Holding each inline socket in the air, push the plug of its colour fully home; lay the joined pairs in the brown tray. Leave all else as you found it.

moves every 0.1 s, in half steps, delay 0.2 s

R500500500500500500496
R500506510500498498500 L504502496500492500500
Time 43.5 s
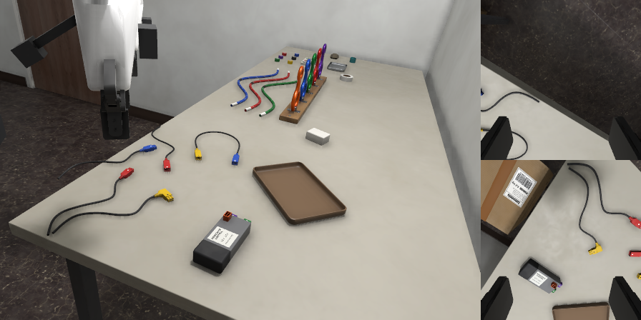C530 R463552364500600500474500597089e393468286 L436568476500600500474500597089e332481479

R497514526502496496489 L512504493498478500495
R492528550504490494500 L525506485496458500500
R491536570508488490489 L535510484496440502495
R488548592511484488500 L543514474494424502500
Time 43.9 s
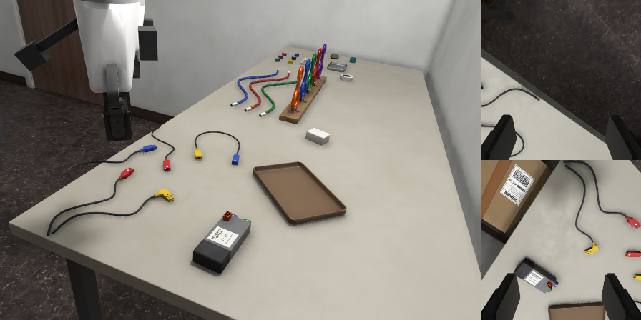C530 R462555369502600501471499596077e395469287 L438568474500600499460501591084e335480478

R487554606511482486487 L549514472494414502495
R485558611511480484500 L551516472494408504500
R485558615511480482487 L553516468494406506495
R487558614511480480500 L551516468492406506500
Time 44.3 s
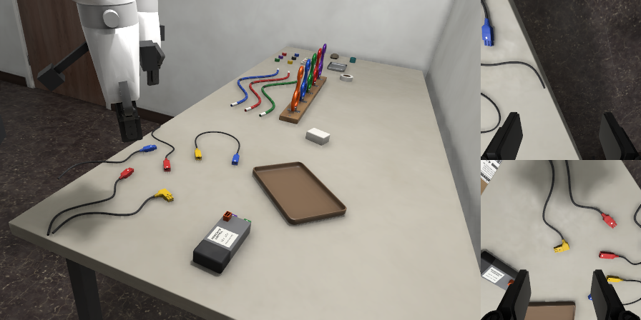C530 R460565389510599509459496591057e403474295 L448571469500600494416503553074e346479474

R487560616511480480488 L553516470492406506495
R485560613509480480500 L553516470494406508500e553510484
R487558612509480480491 L553514468494406510496e553512480
R485554605509482482500 L552514466493406512500e551516484
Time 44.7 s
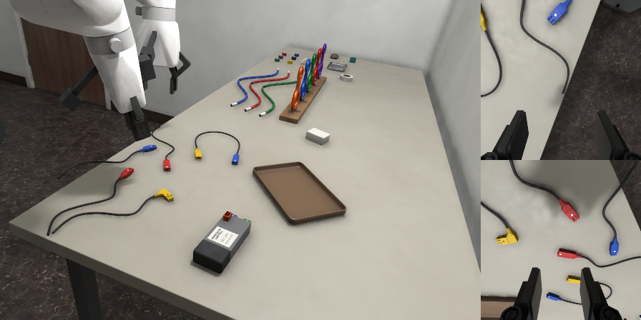C530 R457577412520597517446497584037e409484309 L459575462500599489401498489064e357482471

R488548594507484482496 L551516470493406512495e551520486
R493536572507488486500 L551518468493408514500e549522484
R496524552504492490500 L553514468493406514495e549522482
R501514530504496492500 L551518470493408516500e549526482
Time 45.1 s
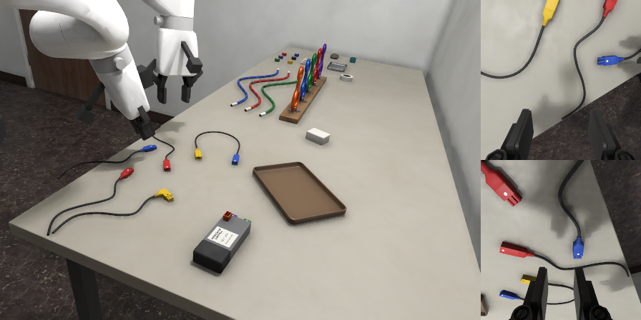C530 R454587431527593523437499577026e410496321 L470578456500599483429488430055e368485468

L553516470493406518495e549528480
L554516466493406520500e549530478
R504500498500500500500 L553514468495408520496
R502500500 L553516468495408522500e545540486
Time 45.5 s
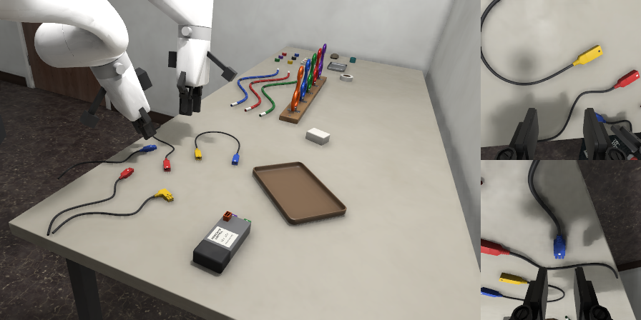C530 R454589435530592525435500576026e410499324 L480581450499598478489478403045e378491464

L553516468493408522495e542548496
L553518470493408524500e542554498
L551516470493410524495e542556490
L556514466493408526500e543560484
